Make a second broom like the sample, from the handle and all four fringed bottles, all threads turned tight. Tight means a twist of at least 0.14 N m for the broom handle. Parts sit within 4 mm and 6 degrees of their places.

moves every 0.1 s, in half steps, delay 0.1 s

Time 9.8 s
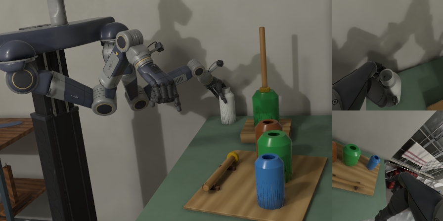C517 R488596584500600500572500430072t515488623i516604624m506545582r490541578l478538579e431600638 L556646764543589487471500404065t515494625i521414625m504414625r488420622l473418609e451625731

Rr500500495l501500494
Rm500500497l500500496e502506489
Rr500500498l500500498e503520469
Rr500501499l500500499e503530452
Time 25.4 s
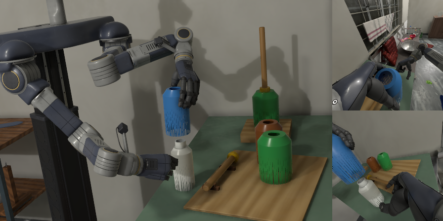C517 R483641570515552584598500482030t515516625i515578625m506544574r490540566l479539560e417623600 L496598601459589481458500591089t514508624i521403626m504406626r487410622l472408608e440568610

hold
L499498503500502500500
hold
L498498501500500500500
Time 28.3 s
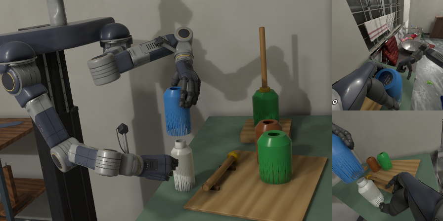C517 R483641570515552584598500482030t515516625i515578625m506544574r490540566l479539560e403631591 L497598601459589480455500589088t514506625i521401626m504407626r488410622l472408608e440567610

L497498503500468500500e455468505
L497498503500466500500t501485503i498508502r500501501e449470507
L497500503499464498500
L497500503500464500500e446502510
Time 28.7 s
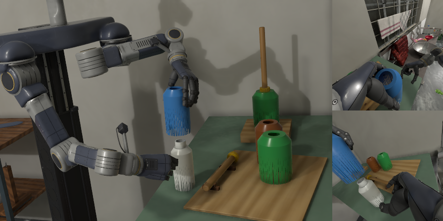C517 R483641570515552584598500482030t515516625i515578625m506544574r490540566l479539560e403631591 L497598601467589469432500574090t515508624i520399626m503407626r488410622l472408608e427560612

L498498501502464499500t500483503m501511500
L498500501502464499500
L497500503500464500500e448532516
L497498503500466500500
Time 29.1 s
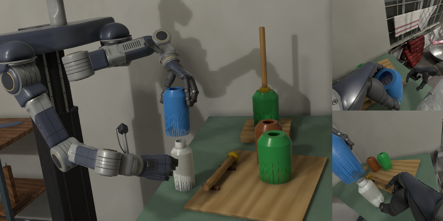C517 R483641570515552584598500482030t515516625i515578625m506544574r490540566l479539560e403631591 L497598600476589462415500552089t516507624i520399626m504408627r488411622l472408608e416564615

L497500503500466500500t498485503i500510502m501510499r500501499
L496500501500464500500
L499500503500466500500
L499498503500472500500
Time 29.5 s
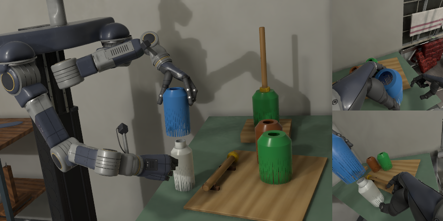C517 R483641570515552584598500482030t515516625i515578625m506544574r490540566l479539560e403631591 L497598600487589457404499528091t514510624i521401626m504407626r487411622l472408608e405570621

L499498503499480498500
L498500501499490498500
L499500503
hold
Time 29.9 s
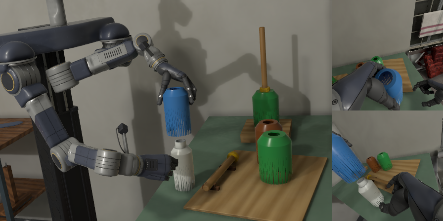C517 R483641570515552584598500482030t515516625i515578625m506544574r490540566l479539560e403631591 L497598600492589455402500519091t514510624i521401626m504407626r487411622l472408608e401572623

hold
Li500507501r500500501
hold
L499498503t500483503r500502500e516536496
Le528578495
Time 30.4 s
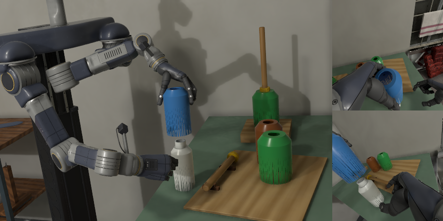C517 R483641570515552584598500482030t515516625i515578625m506544574r490540566l479539560e403631591 L497597600491589455402500519090t514508624i521402626m504406626r487410622l472408608e402572623

Le542596498
Lt500486503m500513499r500502500e550594502
Le554588507
Le560580511
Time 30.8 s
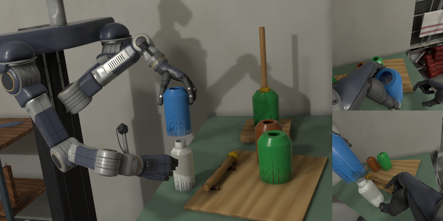C517 R483641570515552584598500482030t515516625i515578625m506544574r490540566l479539560e403631591 L497598600492589456402500519089t515508624i521402626m504406626r487411622l472408608e412595623

Le564574516
Le566568519
Le566560521
Le566552521
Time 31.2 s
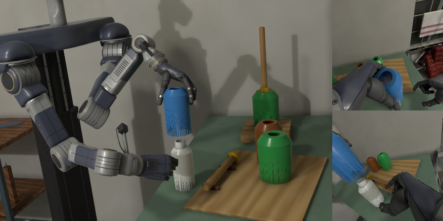C517 R483641570515552584598500482030t515516625i515578625m506544574r490540566l479539560e403631591 L497598600492589456402500519089t515509624i521402626m504406626r487411622l472408608e426611628

Lt498484503m500512499r500501500e568546525
Le567540528
Le565534528
Le549522520
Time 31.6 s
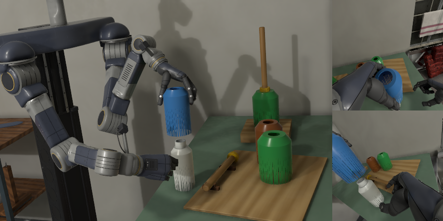C517 R483641570515552584598500482030t515516625i515578625m506544574r490540566l479539560e403631591 L497598600492589456402500519088t515507625i521402626m504406626r487411622l472408608e440620633

hold
L498498501500500500500t499485503m501513499r501502500
hold
hold
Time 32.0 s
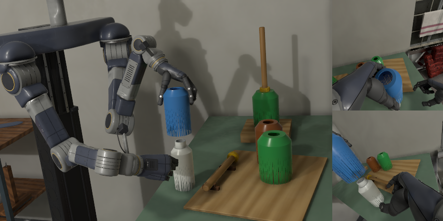C517 R483641570515552584598500482030t515516625i515578625m506544574r490540566l479539560e403631591 L497598600491589456402500519089t514508624i521402626m504406626r487411622l472408608e442621634

L498518501504500499500
L496540501507500497500
L494556502507500497500
L496566501
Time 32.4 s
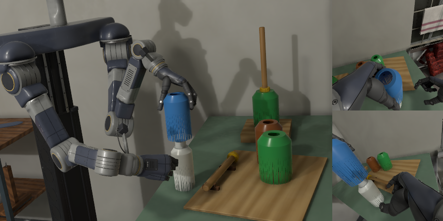C517 R483641570515552584598500482030t515516625i515578625m506544574r490540566l479539560e403631591 L496604600493591459402501519090t514509624i521402626m504406626r488411622l472408608e441625638

L499572503
L499576503
L499576503
L499576503
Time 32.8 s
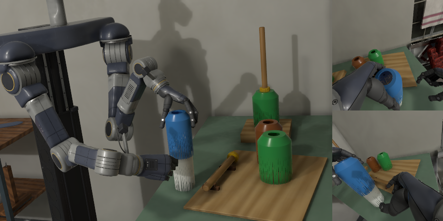C517 R483641570515552584598500482030t515516625i515578625m506544574r490540566l479539560e403631591 L496622600493591460402501519089t514509624i521402626m504406626r488411622l472408608e438636659

L499576503
L498574501
L498562501
L498546501
